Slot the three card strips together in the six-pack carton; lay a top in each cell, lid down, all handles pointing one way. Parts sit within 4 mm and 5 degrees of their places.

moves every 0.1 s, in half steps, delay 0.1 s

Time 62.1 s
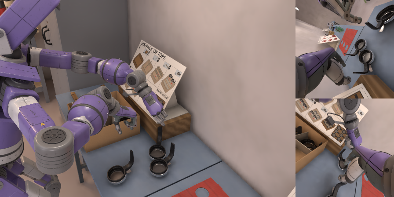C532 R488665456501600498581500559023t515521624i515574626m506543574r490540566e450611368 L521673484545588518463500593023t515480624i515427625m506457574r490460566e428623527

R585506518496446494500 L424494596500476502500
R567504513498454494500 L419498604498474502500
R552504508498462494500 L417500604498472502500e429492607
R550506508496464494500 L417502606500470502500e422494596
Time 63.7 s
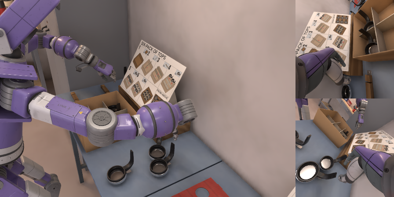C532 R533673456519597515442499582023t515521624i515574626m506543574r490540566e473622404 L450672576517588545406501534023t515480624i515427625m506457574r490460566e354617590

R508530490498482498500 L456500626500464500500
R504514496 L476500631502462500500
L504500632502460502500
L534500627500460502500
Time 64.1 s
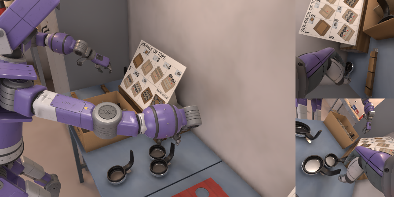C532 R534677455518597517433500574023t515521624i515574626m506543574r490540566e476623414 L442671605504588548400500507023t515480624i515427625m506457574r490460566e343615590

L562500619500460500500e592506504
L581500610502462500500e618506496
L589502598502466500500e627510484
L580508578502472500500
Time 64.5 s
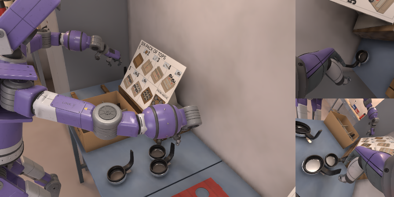C532 R535678454518597516433500574023t515521624i515574626m506543574r490540566e476623414 L455672630489588546403499478023t515480624i516427625m506457574r490460566e360616590

L569516565502478500500
L552526546504484500500
L535528526504490498500
L517518511
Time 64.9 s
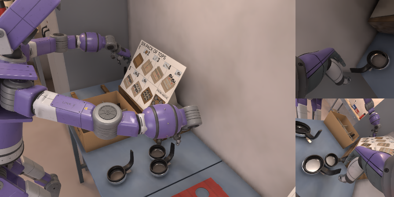C532 R535678454518597516433500574023t515521624i515574626m506543574r490540566e476623414 L467676643482588544407499463023t515480624i516427625m506457574r490460566e385619583

hold
hold
hold
hold
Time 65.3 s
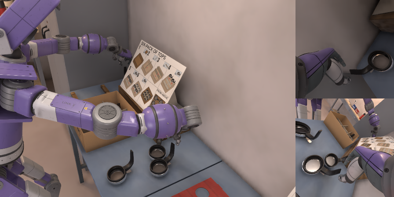C532 R535677454518597516433500574023t515521624i515574626m506543574r490540566e476623414 L468678644482588544407500462023t515480624i516427625m506457574r490460566e389621581

R500520500t500501500i500497499
R500540500t500505500i500493499
R500548500
R500544500t500505500
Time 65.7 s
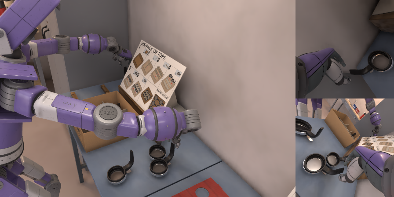C532 R535683454518597516433500574018t516523624i515570625m506543574r490540566e476624416 L468678644482588545407500462023t515480624i516427625m506457574r490460566e389621581

R500524500t500504500i500496500
Rt499504500
Rt499504500i499496500
Rt500504500i500496500
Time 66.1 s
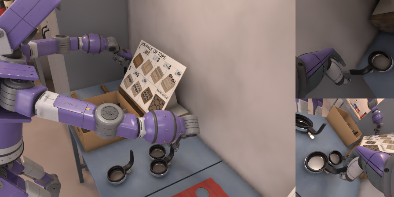C532 R535688455518597516433500574011t515528624i516565625m506543574r490540566e476627419 L468678644482588545407500462023t515480624i516427625m506457574r490460566e389621581

Rt500504500i500496500
Rt500501500i500499500
Rt501507498i501494498m500500499r500500499
Rt501514496i502487496m501500497r500500497
R500496500t502518494i503483494
R500470500m500500497r500500497
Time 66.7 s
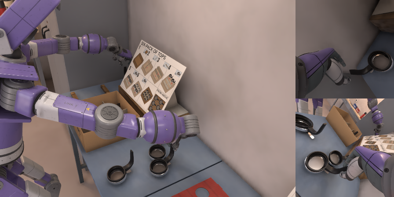C532 R535687454518597516433500574007t515531624i516563625m506543573r490540565e476627419 L468678644482588545407500462023t515480624i516427625m506457574r490460566e389621581

R500440500i502483494m500500497r500500497
R498404502500502500500m500500497e498460456
R490382506500506500500m500500497r500500497e495452444
R475386513500518500500
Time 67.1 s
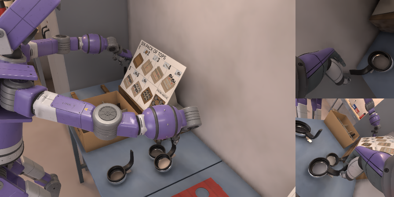C532 R535675455518597516434500575006t515532624i515563625m507543569r490540561e476622412 L468678644482588545407500462023t515480624i516427625m506457574r490460566e389621581

R459400522502530500500m500500497r500501497
R449424524502534500500
R445452529500536502500m500500497r500501498
R445472531500538502500
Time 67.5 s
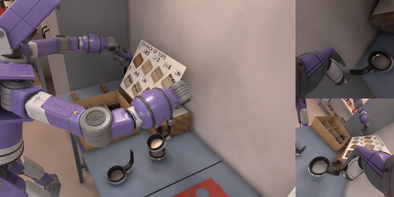C532 R527654458522597512449501586006t515532624i515563625m507543566r490541558e471616396 L468678644482588545407500462023t515480624i516427625m506457574r490460566e389621581

R445480531502538500500
R445484531502538500500m500501499r500501499
R443492531502538502500
R443498531502540502500
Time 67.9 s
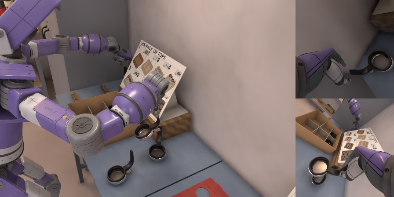C532 R515649465525597505476501597006t515532624i515563625m507544564r490542557e465614385 L468678644482588545407500462023t515480624i516427625m506457574r490460566e389621581

R443500531502540502500e487488483
R445500531502540502500e494488490
R445500529500540502500
R443502531500540502500
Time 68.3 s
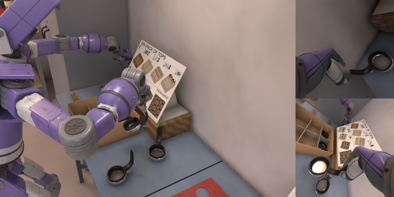C532 R503648471525597499505500600006t515532624i515563625m507544563r490543556e462612381 L468677644482588545407500462023t515480624i516427625m506457574r490460566e389621581

R445498531500538500500
R445500531500540500500
R445500531500540502500
R447500531500540502500
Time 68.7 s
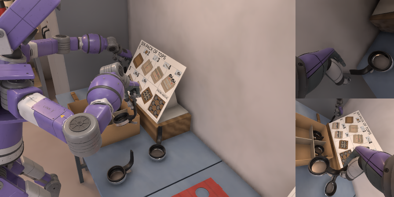C532 R491649477524597491534500594006t515532624i515563625m507544563r490543556e465612385 L468677644482588545407500462023t515480624i516427625m506457574r490460566e389621581

R447500531500540500500
R438500535500546500500
R418500546500560502500e549500638
R416498548500562502500e541484656
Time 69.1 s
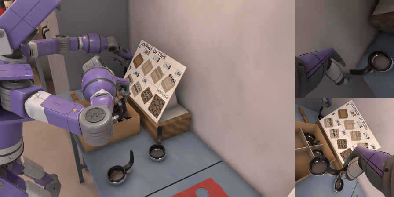C532 R478649484519597484562500579006t515532624i515563625m507544563r490543556e473614400 L468678643482588545407500462023t515480624i516427625m506457574r490460566e389621581

R434498537500550500500e522472633
R459500522500532500500e508476586
R480498509500516500500
R496500500
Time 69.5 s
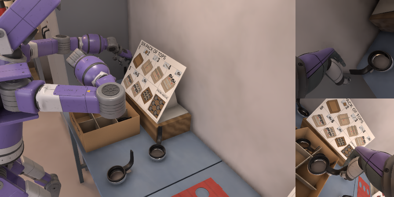C532 R464649492513597479586500551006t515532624i515563625m507544563r490543556e479610426 L468678644482588544407500462023t515480624i516427625m506457574r490460566e389621581

hold
hold
R500524500e500492494 L498522502t500497500i499504500
R500550502500498500500e500486494 L496542504500502500500
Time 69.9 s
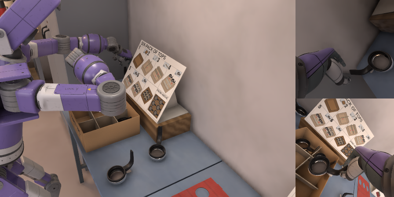C532 R463649492512597479587500549006t515532624i515563625m507544563r490543556e479610428 L468678644482588545407500462023t515480624i516427625m506457574r490460566e389621581

R502570502e500484498 L498548502t500496500i500504500
R502584500e498500504 L500542502t500497500i500504500
R500588500e498526506 L500524500t500497500i500504500
R500586498e496544504 Lt500497500i500504500
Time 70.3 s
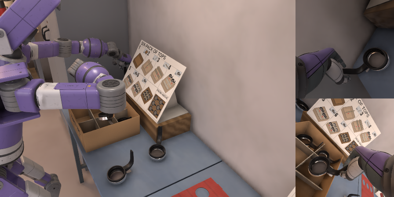C532 R464663492512597478587500550006t515532624i515563625m507544563r490543556e479608428 L468687644482588545407500463017t515476624i515431625m506457574r490460566e391625579

R500576496e496544498 Lt500497500i500505500
R504560492e496534494 Lt500497500i500505500
R506544492 Lt500497500i501505500
R506532492 L500500500t500497500i501505500
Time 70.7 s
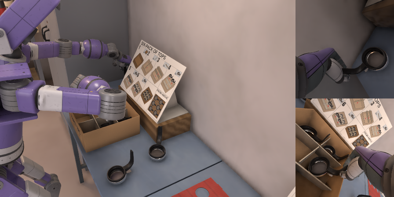C532 R464679491512597478586500550006t515532624i515563625m507544563r490543556e478616428 L468688644483588545407500463011t515473624i515437625m506457574r490460566e391626578

R504526492 Lt500501500i500501500
R504524492 Lt500494499i500506498m500500499r500500499
R502516494 Lt501487496i502513495m500500497r500500497
Lt502482495i503516494
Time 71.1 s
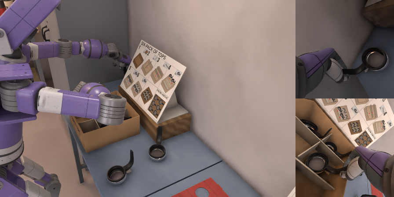C532 R465686489512597479586500550006t515532624i515563625m507544563r490543556e478620425 L468688644483588545407500463010t515473624i516439625m506457574r490460566e391626578

Lm500500497r500500497
Lt501483495i502516494m500500497r500500497
Rt500513496i502487496m500501499 L500496500i502516494m500500497
Rt500504499i501495499m500500499 L500470500m500500497r500500497
